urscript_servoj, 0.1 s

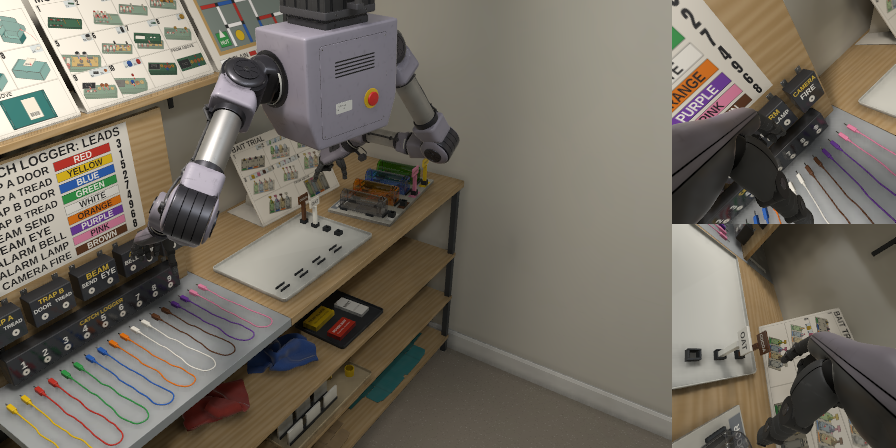R joints -20 30 113 45 -49 -54, 397 -350 160, 30 -17 -94, 61 79 5, 61, tips 15 -5 124, 25 98 126, 5 43 74, -11 40 66, -27 37 59. L joints -57 48 129 -5 -36 52, 246 377 204, 0 0 -100, -100 0 0, 96, tips 15 12 123, 26 -105 124, 5 -106 125, -16 -106 122, -40 -102 103. Torso joints 793. Base. Camera -1062 965 1060, 64 -59 -49, -69 -73 -2
servoj([-0.3450, 0.5292, 1.9712, 0.7834, -0.8512, -0.9340]) # right
rq_move(93) # right
set_thumb([0.015, -0.005, 0.124]) # right
set_index([0.025, 0.098, 0.126]) # right
set_middle([0.005, 0.043, 0.074]) # right
set_ring([-0.011, 0.040, 0.066]) # right
set_little([-0.027, 0.037, 0.059]) # right
servoj([-0.9926, 0.8440, 2.2475, -0.0868, -0.6341, 0.9121]) # left
rq_move(0) # left
set_thumb([0.015, 0.012, 0.123]) # left
set_index([0.026, -0.105, 0.124]) # left
set_middle([0.005, -0.106, 0.125]) # left
set_ring([-0.016, -0.106, 0.122]) # left
set_little([-0.040, -0.102, 0.103]) # left
set_torso([0.793])
set_base([0.000, 0.000, 0.0000])

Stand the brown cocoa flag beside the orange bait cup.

servoj([-0.2182, 0.4785, 1.9201, 0.9750, -1.0593, -1.2579]) # right
rq_move(91) # right
set_thumb([0.015, -0.006, 0.124]) # right
set_index([0.025, 0.097, 0.126]) # right
set_middle([0.005, 0.044, 0.074]) # right
servoj([-0.9937, 0.8475, 2.2468, -0.0873, -0.6320, 0.9167]) # left
set_base([0.000, 0.000, 0.0001])
